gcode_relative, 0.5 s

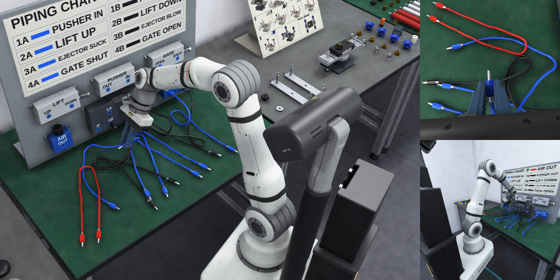R 577 9 136, 12 45 -89, 97 -26 0, 11. Base. Camera -219 809 1222, 37 -62 -69, -83 -55 4

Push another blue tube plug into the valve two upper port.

G91 G1 X22.6 Y-57.8 Z1.8 A1.4 B-0.6 C-35.2 S0.3
